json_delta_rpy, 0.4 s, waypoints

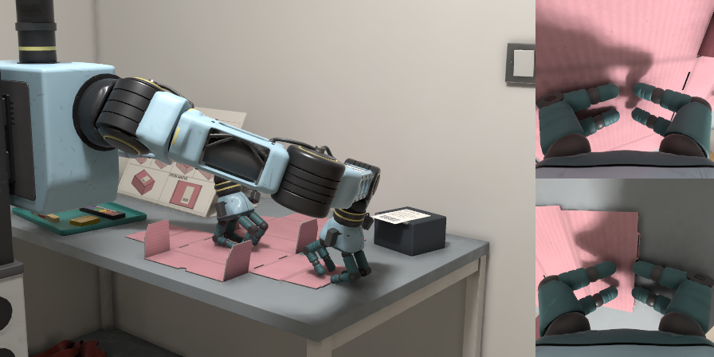R 502 -278 -4, -1 26 -96, 5 -96 -26, 17, tips 19 -17 109, 19 16 109, -19 16 109, -19 -17 109. L 520 -23 -3, 3 -34 -94, 5 -94 34, 15, tips 19 17 109, 19 -14 106, -19 -14 106, -19 17 109. Base. Camera -596 -1122 485, 72 67 -20, 68 -73 0

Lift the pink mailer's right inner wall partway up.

{"right": {"position": {"x": 0.9, "y": 7.3, "z": 7.0}, "rotation": {"roll": 0.1, "pitch": 0.1, "yaw": 0.0}, "grip": 0.16, "thumb": {"thumb_x": 0.0, "thumb_y": -0.1, "thumb_z": 0.1}, "index": {"index_x": 0.0, "index_y": 0.7, "index_z": 0.8}, "middle": {"middle_x": 0.0, "middle_y": 0.0, "middle_z": 0.4}, "ring": {"ring_x": 0.0, "ring_y": -0.4, "ring_z": 0.2}}, "left": {"position": {"x": 0.1, "y": -1.6, "z": -6.8}, "rotation": {"roll": -0.2, "pitch": 0.2, "yaw": 0.0}, "grip": 0.18, "thumb": {"thumb_x": 0.0, "thumb_y": 0.0, "thumb_z": -0.7}, "index": {"index_x": 0.0, "index_y": -5.1, "index_z": 5.2}, "middle": {"middle_x": 0.0, "middle_y": -5.1, "middle_z": 5.8}, "ring": {"ring_x": 0.0, "ring_y": 0.5, "ring_z": 0.1}}}
